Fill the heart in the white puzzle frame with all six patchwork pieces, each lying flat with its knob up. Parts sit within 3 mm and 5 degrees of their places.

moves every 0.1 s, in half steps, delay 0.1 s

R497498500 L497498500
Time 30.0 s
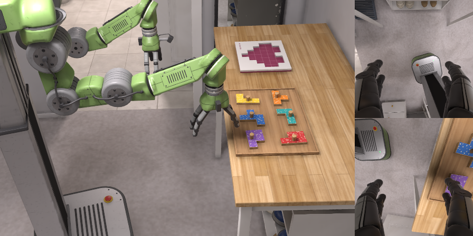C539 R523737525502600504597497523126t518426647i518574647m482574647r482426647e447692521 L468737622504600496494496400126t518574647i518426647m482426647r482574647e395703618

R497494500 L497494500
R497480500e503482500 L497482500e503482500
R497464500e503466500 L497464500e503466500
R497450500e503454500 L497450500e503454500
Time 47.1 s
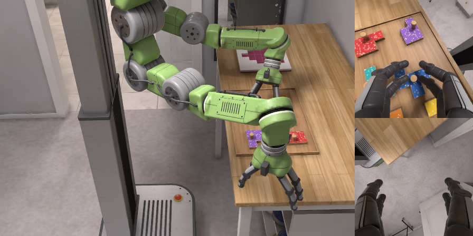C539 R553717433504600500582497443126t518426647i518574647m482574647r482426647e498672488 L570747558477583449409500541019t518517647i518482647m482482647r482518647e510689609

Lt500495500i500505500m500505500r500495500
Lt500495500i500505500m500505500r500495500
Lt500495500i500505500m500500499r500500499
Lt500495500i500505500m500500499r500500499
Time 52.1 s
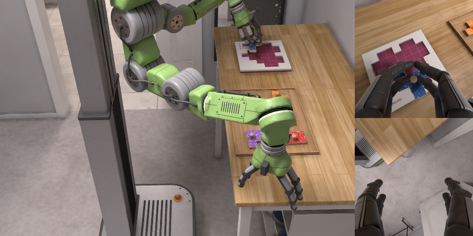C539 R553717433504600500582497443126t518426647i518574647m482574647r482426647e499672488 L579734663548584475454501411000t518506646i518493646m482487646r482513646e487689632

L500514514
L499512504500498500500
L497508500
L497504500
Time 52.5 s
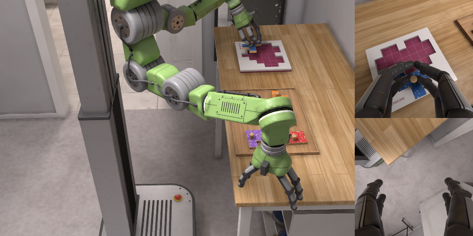C539 R553717433504600500582497443126t518426647i518574647m482574647r482426647e499672488 L579737666549584477457501410000t518506646i518493646m482487646r482513646e487690633

L497502500
hold
hold
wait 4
L500512500
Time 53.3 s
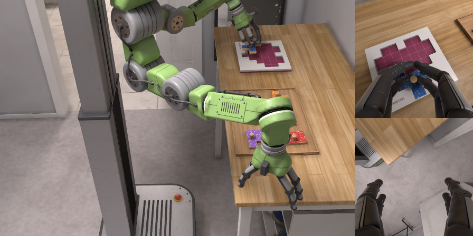C539 R553717433504600500582497443126t518426647i518574647m482574647r482426647e499672488 L579738666549584478457501410000t518506646i518493646m482487646r482513646e487690633

L501524499
L501528499
L501526499
L500520500
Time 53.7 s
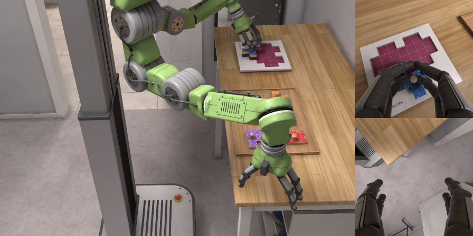C539 R553717433504600500582497443126t518426647i518574647m482574647r482426647e499672488 L579744666549584477457501410000t518506646i518493646m482487646r482513646e487692633

L497514500
L496512501
L497510500
L497508500
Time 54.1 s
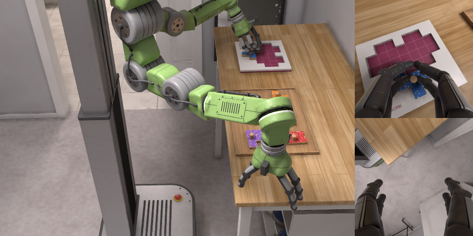C539 R553717433504600500582497443126t518426647i518574647m482574647r482426647e499672488 L579747665549584478457501410000t518506646i518493646m482487646r482513646e487693633

L496506501
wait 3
Lt500500499i500501499m500502499r500498499
Lt500508501i500493501m500496500r500504500
Lt500517501i500484501m500489500r500511500
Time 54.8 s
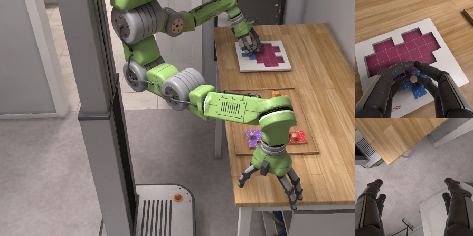C539 R553717433504600500582497443126t518426647i518574647m482574647r482426647e499672488 L579747666549584478457501410000t518507646i518493646m482487646r482513646e487693633

Lt500518501i500481501m500487500r500513500
hold
hold
Lt500502500
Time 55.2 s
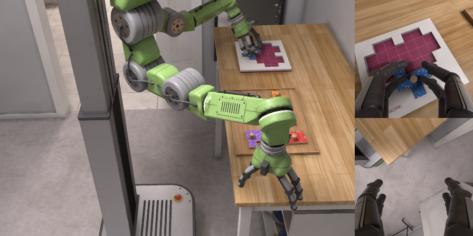C539 R553717433504600500582497443126t518426647i518574647m482574647r482426647e499672488 L579747666549584478457501410032t518525647i518476647m482475646r482524646e487693633

hold
L499486501
L499462501
L496452493500504500500
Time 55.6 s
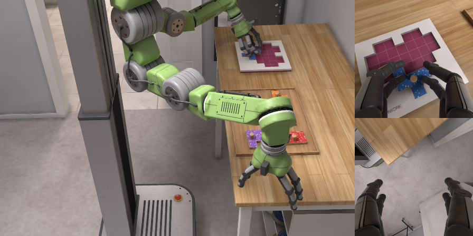C539 R553717433504600500582497443126t518426647i518574647m482574647r482426647e499672488 L579746666549584478457501410037t518526647i518473647m482473646r482526646e487693633

L493458482500512500500
L491468465499522499500
L488476453499532499500
L487482446500538500500
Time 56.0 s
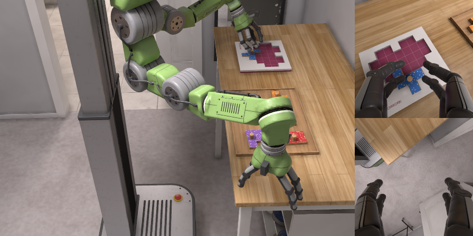C539 R553717433504600500582497443126t518426647i518574647m482574647r482426647e499672488 L578737660547584472447501415037t518527647i518473647m482473646r482526646e486689632

L485488445499538501500
L487492443499538501500
L487494443499540501500
L485496442497540500500
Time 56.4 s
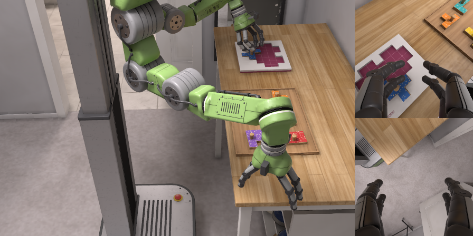C539 R553717433504600500582497443126t518426647i518574647m482574647r482426647e499672488 L575735649539584462428502431037t518527647i518473647m482473646r482526646e487688631

L485498445497538500500
L485500445499538501500
L487498443500538500500
L487498443499538499500
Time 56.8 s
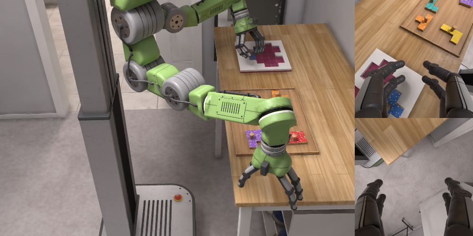C539 R553717433504600500582497443126t518426647i518574647m482574647r482426647e499672488 L572734636526584452411501454037t518527647i518473647m482473646r482526646e488687630

L487498443497538500500
L487498443499538501500
L485500442499538501500
L487500443499538501500
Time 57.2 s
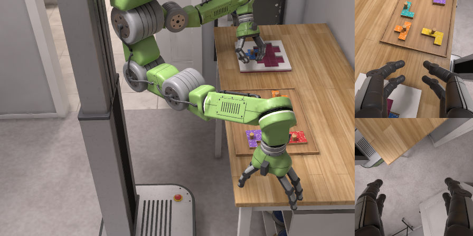C539 R553717433504600500582497443126t518426647i518574647m482574647r482426647e499672488 L568734621509584446401501485037t518527647i518473647m482473646r482526646e491685627

L487498443497538500500
L487498443497538500500
L485500442500538500500
L485500442500536500500
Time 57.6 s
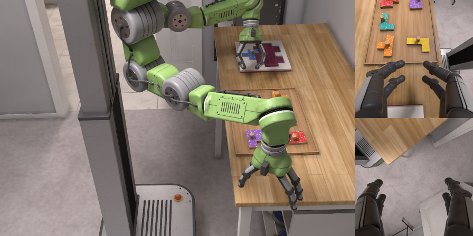C539 R553717433504600500582497443126t518426647i518574647m482574647r482426647e499672488 L565734608493583445401501514037t518527647i518473647m482473646r482526646e495683625

L487500443500538500500
L487500443499538501500
L485500442497538500500
L485502442497536500500
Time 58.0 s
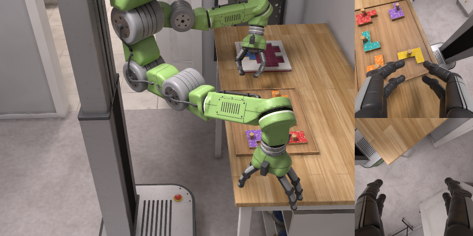C539 R553717433504600500582497443126t518426647i518574647m482574647r482426647e499672488 L562735595477583449409500541037t518527647i518473647m482473646r482526646e500681621

L485502442500536500500
L488502448500534500500
L489504457500528500500
L491504467500522500500
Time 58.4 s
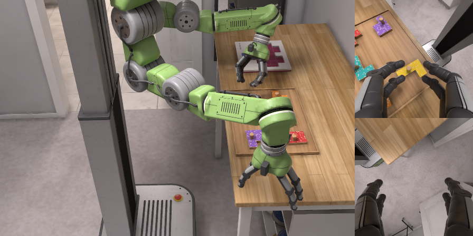C539 R553717433504600500582497443126t518426647i518574647m482574647r482426647e499672488 L559735584466583456421500562037t518527647i518473647m482473646r482526646e504680617

L493506479497516500500
L494508489497508500500
L496510499500502500500
L499510501
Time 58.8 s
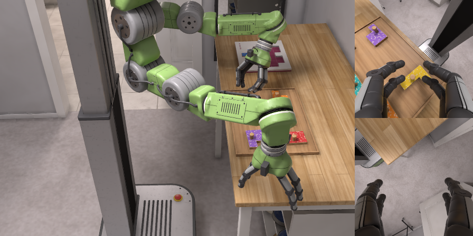C539 R553717433504600500582497443126t518426647i518574647m482574647r482426647e498672488 L558737579460583460430500571037t518527647i518473647m482473646r482526646e506680615

L499506501
hold
hold
L497500503
